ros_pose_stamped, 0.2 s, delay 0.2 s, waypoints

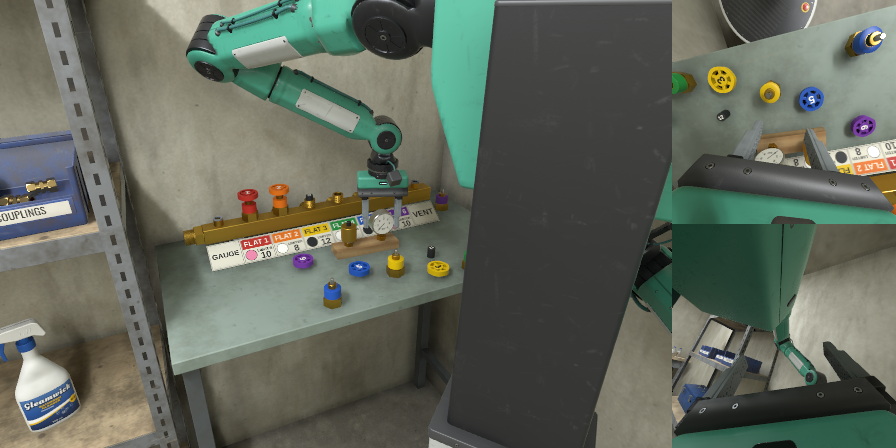R 158 25 331, -13 79 60, 90 -16 41, 110. L 320 381 122, 0 0 -100, -49 87 0, 60. Base. Camera -581 -16 609, 77 45 -45, 49 -87 -2
right_pose: {position: {x: 0.1580, y: 0.0248, z: 0.3313}, orientation: {x: -0.190, y: -0.406, z: -0.738, w: 0.503}}
right_gripper: {position: 0.1100}
left_pose: {position: {x: 0.3196, y: 0.3810, z: 0.1215}, orientation: {x: -0.252, y: 0.968, z: 0.001, w: 0.001}}
left_gripper: {position: 0.0598}
base: {forward: 0.0000, left: 0.0000, turn_left: 0.000}

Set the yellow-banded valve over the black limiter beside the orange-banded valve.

right_pose: {position: {x: 0.1580, y: 0.0253, z: 0.3313}, orientation: {x: -0.190, y: -0.409, z: -0.737, w: 0.504}}
left_pose: {position: {x: 0.3076, y: 0.3349, z: 0.0890}, orientation: {x: -0.378, y: 0.926, z: 0.002, w: -0.001}}
base: {forward: -0.0003, left: 0.0004, turn_left: 0.000}
